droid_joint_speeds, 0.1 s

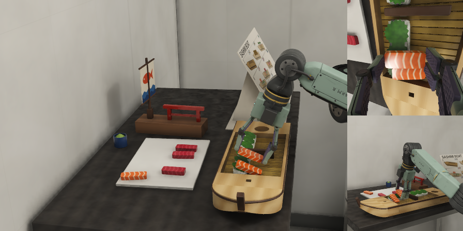R joints -119 94 59 119 72 93 85, 495 327 94, 37 -1 -93, -93 1 -37, 65. Torso joints 601. Base. Camera 377 1584 652, 23 -91 -34, -97 -23 -5

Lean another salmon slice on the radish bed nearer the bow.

[-0.04, -0.09, 0.08, 0.08, 0.09, -0.05, 0.01, 0.48, 0.000, 0.000, 0.000, 0.00]
